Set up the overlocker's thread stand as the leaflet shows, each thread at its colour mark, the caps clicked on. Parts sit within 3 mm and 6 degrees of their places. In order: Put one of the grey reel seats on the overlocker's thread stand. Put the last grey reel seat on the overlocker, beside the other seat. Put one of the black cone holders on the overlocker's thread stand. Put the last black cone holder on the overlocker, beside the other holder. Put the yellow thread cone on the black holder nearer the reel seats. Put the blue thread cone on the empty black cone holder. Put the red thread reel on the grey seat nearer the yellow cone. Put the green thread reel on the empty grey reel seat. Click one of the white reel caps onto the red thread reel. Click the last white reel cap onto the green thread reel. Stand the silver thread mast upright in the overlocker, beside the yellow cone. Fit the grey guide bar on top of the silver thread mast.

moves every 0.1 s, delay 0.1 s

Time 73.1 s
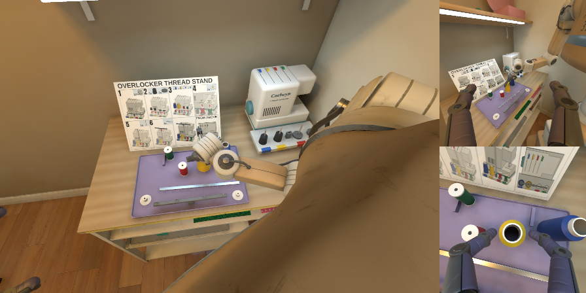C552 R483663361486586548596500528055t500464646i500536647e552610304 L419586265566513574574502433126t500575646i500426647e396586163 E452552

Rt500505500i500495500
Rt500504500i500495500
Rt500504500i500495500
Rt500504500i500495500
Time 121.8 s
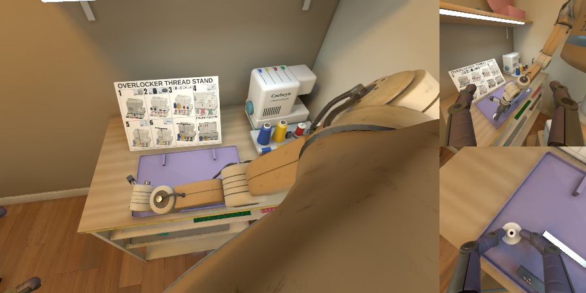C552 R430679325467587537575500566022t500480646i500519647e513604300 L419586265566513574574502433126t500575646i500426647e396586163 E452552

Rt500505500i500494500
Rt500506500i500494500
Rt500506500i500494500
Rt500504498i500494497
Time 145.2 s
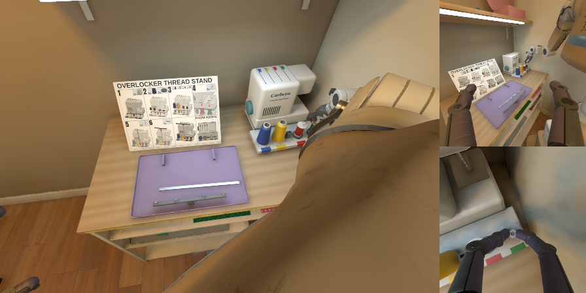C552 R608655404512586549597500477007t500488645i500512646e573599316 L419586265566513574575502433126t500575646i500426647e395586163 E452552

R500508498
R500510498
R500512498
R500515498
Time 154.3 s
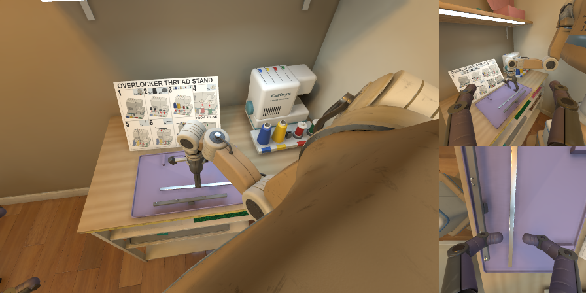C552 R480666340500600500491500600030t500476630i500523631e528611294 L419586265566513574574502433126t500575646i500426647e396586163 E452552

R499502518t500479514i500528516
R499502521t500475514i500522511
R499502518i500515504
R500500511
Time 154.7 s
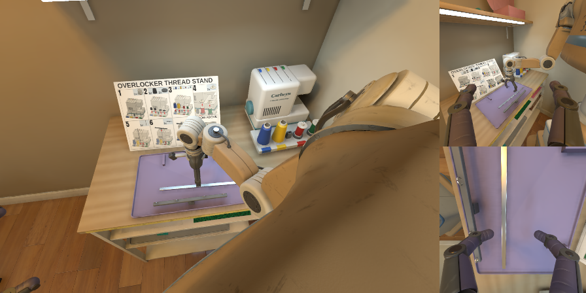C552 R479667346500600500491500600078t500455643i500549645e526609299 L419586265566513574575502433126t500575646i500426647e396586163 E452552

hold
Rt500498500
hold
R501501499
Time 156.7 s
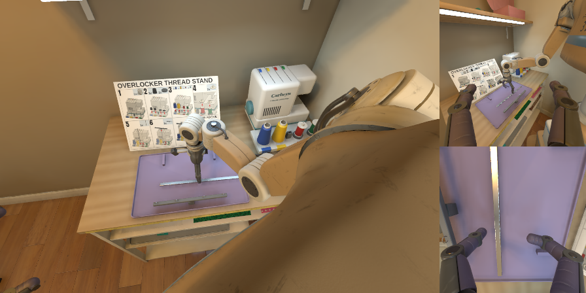C552 R479671353499600500491500600067t500445646i500529631e526607306 L419586265566513574574502433126t500575646i500426647e396586163 E452552

R503498479i500495500
R503499481t500507500i500498499
R502499488t500516500i500491496
Rt500508500i500498500
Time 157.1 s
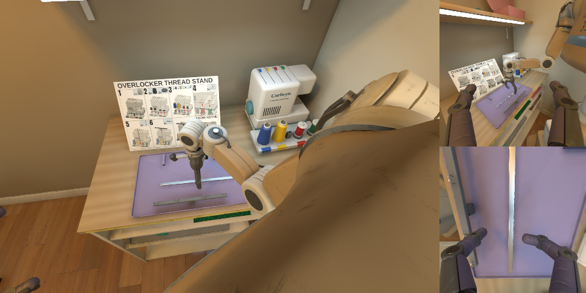C552 R479670345500600500491500600058t500447646i500522630e528610299 L419586265566513574574502433126t500575646i500426647e396586163 E452552

Rt500501500
hold
Rt500497500
Rt500497500
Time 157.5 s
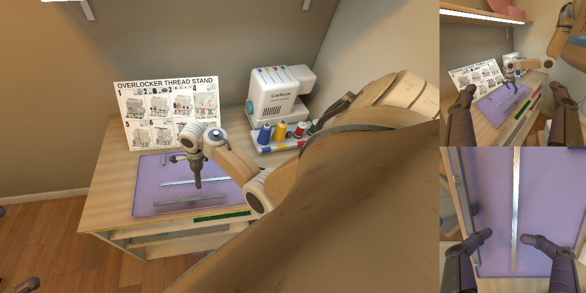C552 R479670344500600500491500600048t500455646i500520630e528610298 L419586265566513574574502433126t500575646i500426647e396586163 E452552

R502499500t500493501i500499500
Rt500499501i500489495
Rt500513501i500481490
Rt500522499i500479487
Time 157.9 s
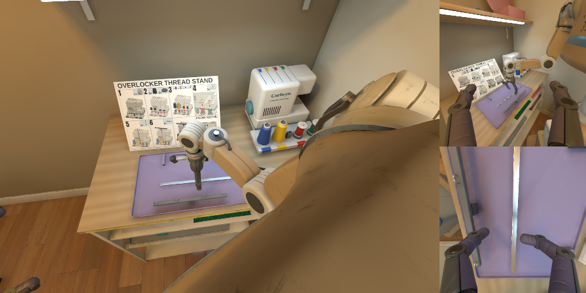C552 R480670344500600500491500600051t500450647i500517629e528610298 L419586265566513574574502433126t500575646i500426647e396586163 E452552

R501499500t500518498i500487492
Rt500479499i500517509
Rt500481500i500521512
Rt500485499
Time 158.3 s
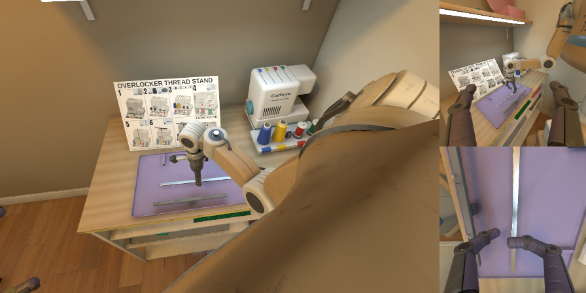C552 R480670344500600500491500600021t500464647i500502621e528610298 L419586265566513574574502433126t500575646i500426647e396586163 E452552

R501501500t500496499
R501504500t500496500
R501505501
R501504501500499500500t500494502i500494497
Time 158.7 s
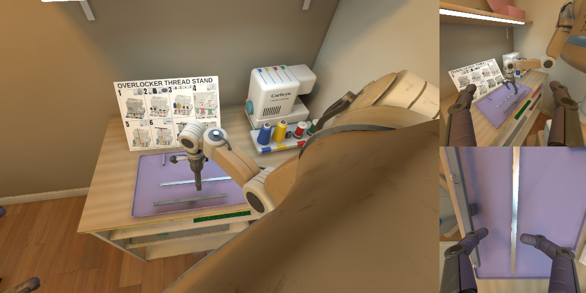C552 R480671344500600500491500600056t500447646i500520631e528610299 L419586265566513574574502433126t500575646i500426647e396586163 E452552

R501504500t500507502i500485492
R501504500t500520501i500479488
R501504500i500485492
R501504501t500513499i500494498
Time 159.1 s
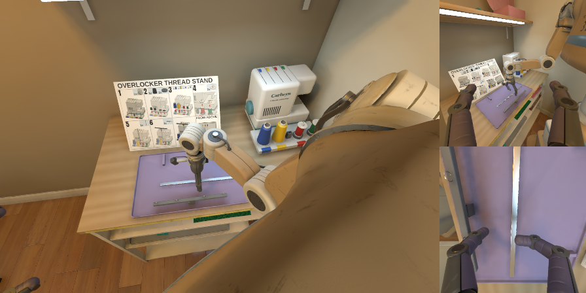C552 R480673345500600500490500600037t500453648i500507624e529610300 L419586265566513574574502433126t500575646i500426647e396586163 E452552

R501504501t500481498i500519510
R501503500t500486498i500520510
R501503500500499500500t500489498
R501504500t500497499
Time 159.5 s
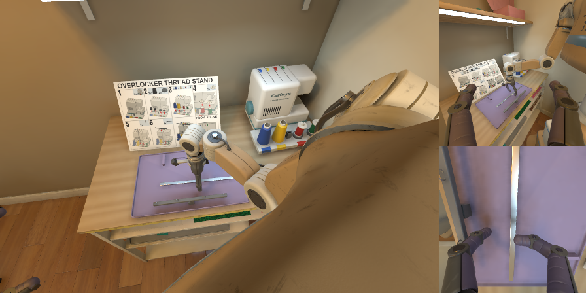C552 R480675345500600500491500600047t500450647i500513628e529610301 L419586265566513574574502433126t500575646i500426647e396586163 E452552

R500504501t500497500e500498508
R501504500t500497500e500498508
R501504500t500492501i500495498
R501505500t500503502i500488494
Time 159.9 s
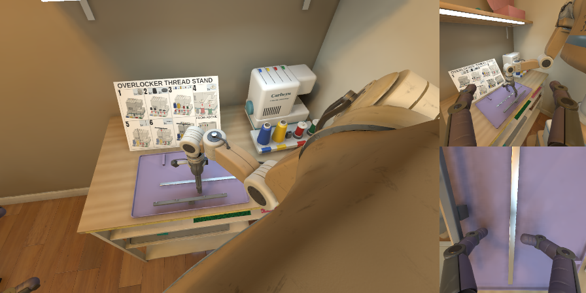C552 R479678345500600500490500599056t500447646i500520630e529609303 L419586265566513574575502433126t500575646i500426647e396586163 E452552

R501510500t500516502i500482490
R501514500t500519501i500485492
R502517500t500520500i500492497
R502519501t500517500i500495501
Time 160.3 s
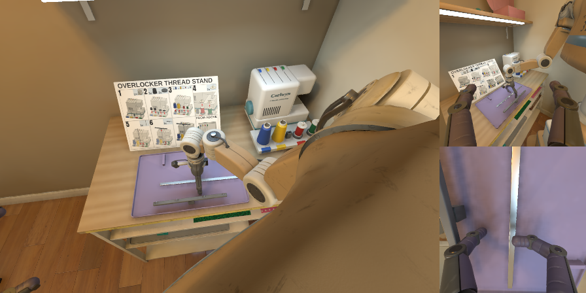C552 R479680346500600498489502599042t500446647i500504622e528608306 L419586265566513574575502433126t500575646i500426647e395586164 E452552

R502518501t500517500
R502517501t500519501i500496500
Rt500520501i500496499
hold
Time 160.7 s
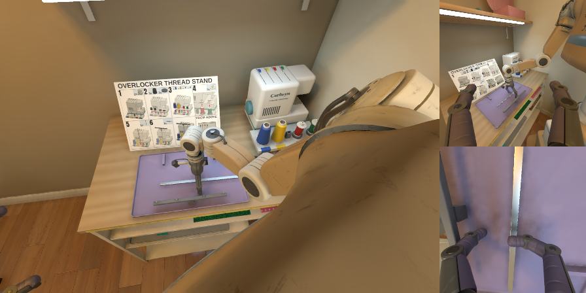C552 R479681346501600493488507599036t500446645i500499623e525607308 L419586266566513574575502433126t500575646i500426647e395586165 E452552

Rt500520502
hold
hold
hold
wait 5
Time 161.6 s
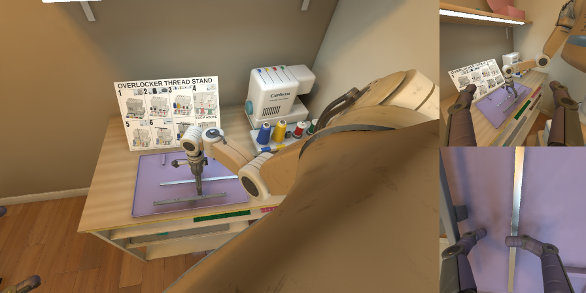C552 R479681346501600492488508599034t500446644i500496622e525607308 L419586266566513574574502433126t500575646i500426647e395586165 E452552

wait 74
R502508502
R502502502
R502495503
R502488503t500513501i500513504
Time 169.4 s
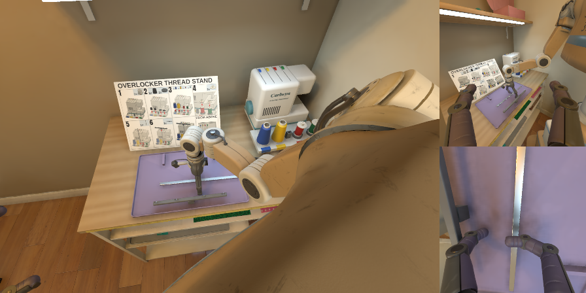C552 R479680345501600494489506599029t500451646i500496622e526608306 L419586266566513574574502433126t500575646i500426647e395586165 E452552

R502480501
R503476499t500501500i500509502
R502479499t500471500i500520506
R501484500t500479500
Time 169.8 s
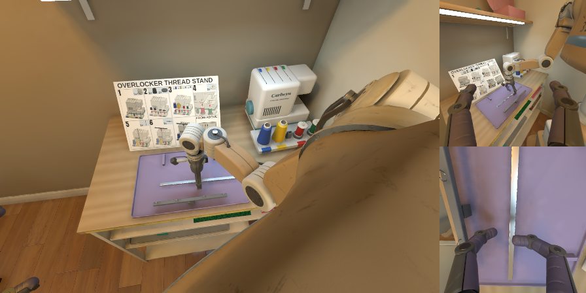C552 R479673345500600499490501599026t500464647i500507625e528609301 L419586265566513574574502433126t500575646i500426647e396586163 E452552

R501491500t500484498
hold
hold
Rt500501500
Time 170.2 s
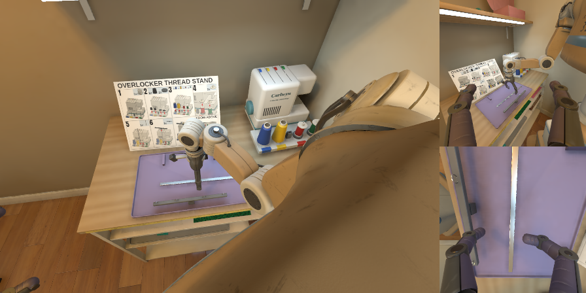C552 R479669345500600500490500599065t500442646i500524630e527609300 L419586265566513574574502433126t500575646i500426647e396586163 E452552

Rt500507500i500501500
Rt500510500
Rt500509500
Rt500506500
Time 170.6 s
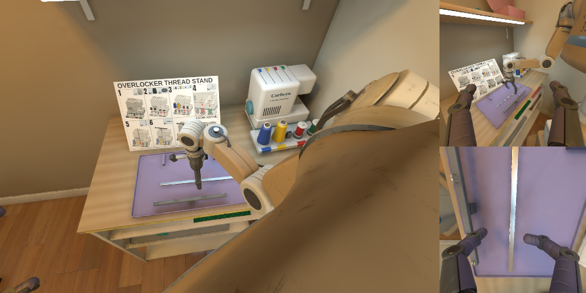C552 R479669345500600500490500599060t500448646i500525630e527609300 L419586265566513574574502433126t500575646i500426647e396586163 E452552

Rt500498500i500520515
Rt500486500i500535516
Rt500486500
Ri500518503
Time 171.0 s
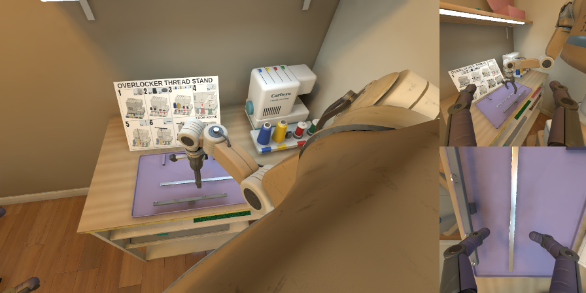C552 R479669345500600500490500599079t500448646i500543644e527609300 L419586265566513574574502433126t500575646i500426647e396586163 E452552

hold
hold
hold
hold
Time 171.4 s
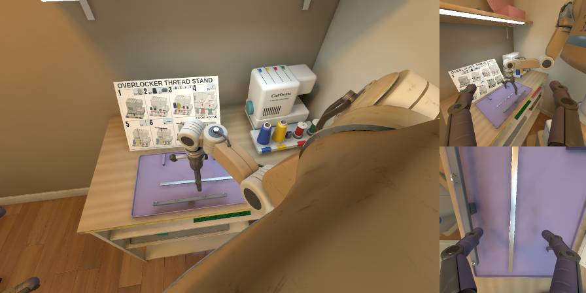C552 R479669345500600500490500599105t500439646i500561647e527609300 L419586265566513574574502433126t500575646i500426647e396586163 E452552

Rt500512500i500491500
Rt500513500i500489500
Ri500489500
Rt500504500i500489499
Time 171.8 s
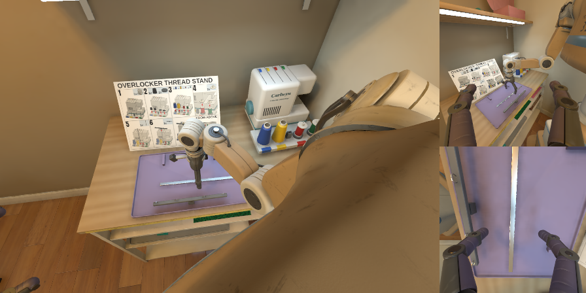C552 R479669345500600500490500599086t500450646i500553647e527609300 L419586265566513574574502433126t500575646i500426647e396586163 E452552

Rt500502500i500489494
Rt500504500i500488490
Rt500507495i500487485
Rt500508492i500489489
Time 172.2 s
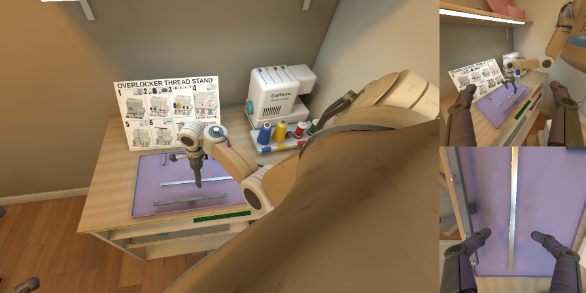C552 R479669345500600500490500599066t500454646i500537639e527609300 L419586265566513574574502433126t500575646i500426647e396586163 E452552

Rt500508490i500490494
Rt500511488i500490498
Rt500510492i500495500
Rt500507495i500495500
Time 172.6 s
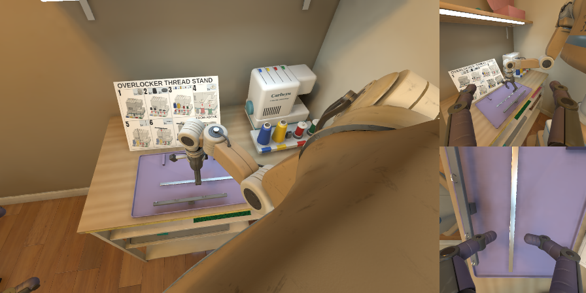C552 R479669345500600500490500599040t500468633i500524631e527609300 L419586265566513574574502433126t500575646i500426647e396586163 E452552

Rt500504499i500496500
Rt500504500i500497500
Rt500504500
Rt500505500
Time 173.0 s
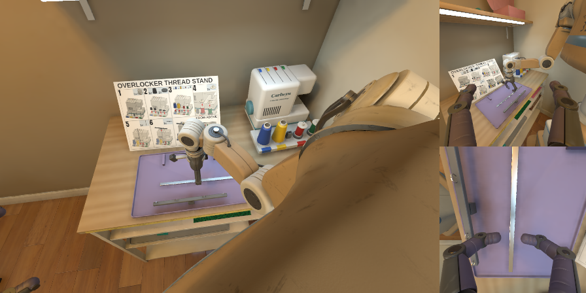C552 R479669345500600500490500599030t500474630i500520631e527609300 L419586265566513574574502433126t500575646i500426647e396586163 E452552

Rt500505499i500497499
Rt500502500i500499500
Rt500501499i500497499
Rt500501500i500501500
hold
R501503500
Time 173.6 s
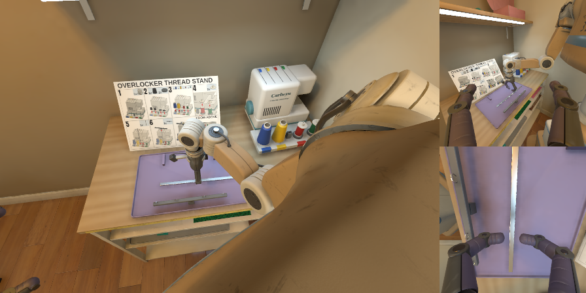C552 R479669345500600500490500599023t500479630i500518630e527609300 L419586265566513574574502433126t500575646i500426647e396586163 E452552

R501512499
R501520499
R501523500
R501521500500499501500
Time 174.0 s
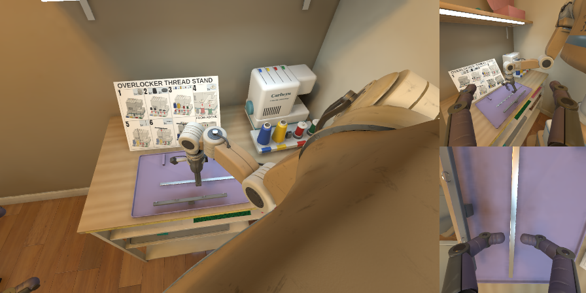C552 R479675345500600500490500599023t500480630i500520630e528609302 L419586265566513574574502433126t500575646i500426647e396586163 E452552

R501517500
R501513499
R501509500
R501506500
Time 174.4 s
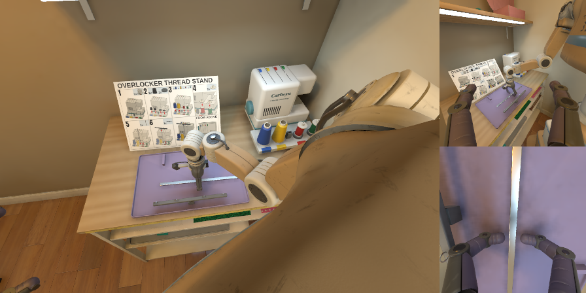C552 R479683345500600500489500599023t500480630i500520630e530609305 L419586265566513574575502433126t500575646i500426647e396586163 E452552

hold
Ri500501501
Rt500504501i500496501
hold
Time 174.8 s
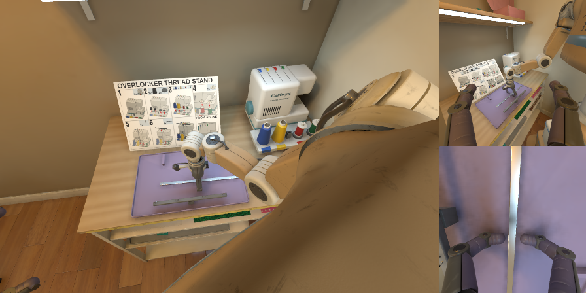C552 R479684346500600500489500599023t500480629i500519630e530608306 L419586265566513574575502433126t500575646i500426647e395586163 E452552

hold
Rt500502501i500496501
Rt500502501i500496501
Rt500502501i500496501
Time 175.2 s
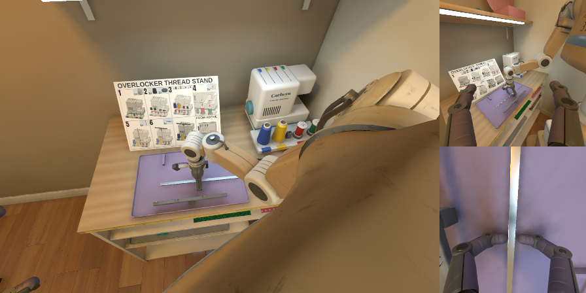C552 R479684346500600500489500599014t500484629i500515630e530608306 L419586265566513574574502433126t500575646i500426647e396586163 E452552

Rt500503501i500496501
Rt500503501i500496501
Rt500501499i500496498
Rt500505496i500489493
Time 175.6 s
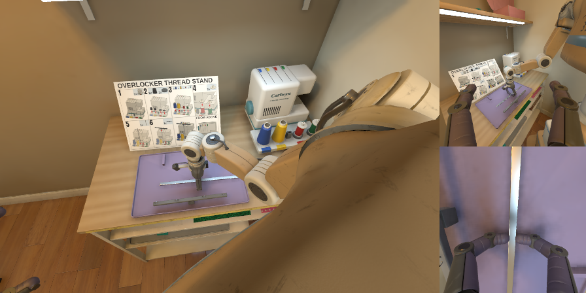C552 R479684346500600500489500599008t500487630i500511630e530608306 L419586265566513574574502433126t500575646i500426647e396586163 E452552

Rt500510493i500483488
Ri500484490
Rt500511494i500483490
hold
hold
Ri500482490
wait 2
R503490499500501500500
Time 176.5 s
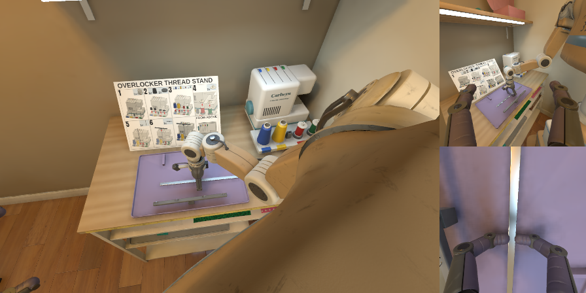C552 R479684346500600500489500599007t500487629i500510629e530608306 L419586265566513574574502433126t500575646i500426647e396586163 E452552

R505479501502502501500
R512475507505505504500
R520478512508508507500
R524481516510510509500
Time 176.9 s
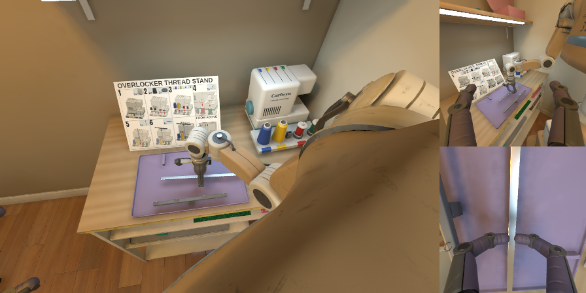C552 R482676348496600505495494600006t500487629i500510630e533610301 L419586265566513574574502433126t500575646i500426647e396586163 E452552

R526483517511511510500
R527484518511512510500
R527484517511512510500e531502488
R528485517511512511500
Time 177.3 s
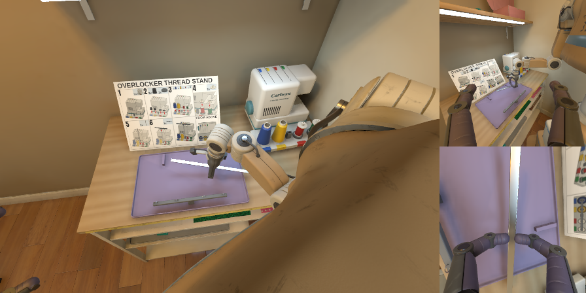C552 R493669356484596523513479597006t500487629i500510630e544613293 L419586265566513574574502433126t500575646i500426647e395586163 E452552

R528485516511511511500
R530485516511511511500
R530485515510511511500
R531484514510511512500
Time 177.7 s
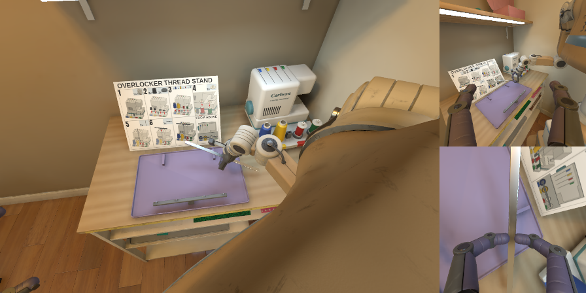C552 R504663363474587541533468589006t500487629i500510630e557613286 L419586265566513574574502433126t500575646i500426647e395586163 E452552

R532484514510511512500
R534484513510511512500e520493481
R535483513510511512500
R536482512510510513500
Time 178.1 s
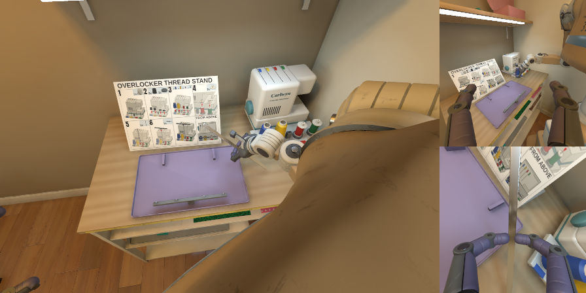C552 R518656370468575557553464577006t500487629i500510630e565611277 L419586265566513574574502433126t500575646i500426647e395586163 E452552

R538482512510510513500
R539481512509510513500
R540480512509510514500
R541479513509510514500
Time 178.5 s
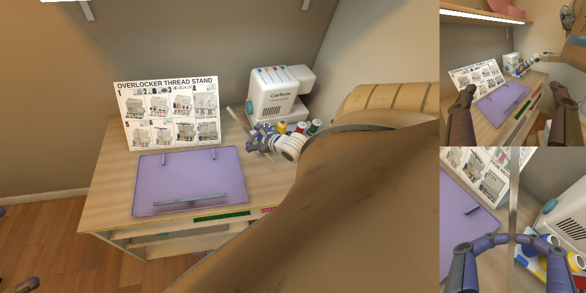C552 R533648375464560572570467563006t500487629i500510630e572607271 L419586265566513574574502433126t500575646i500426647e395586163 E452552

R543477514509510514500
R543476516510509514500
R543475517510509514500
R542475519510509514500i500482488
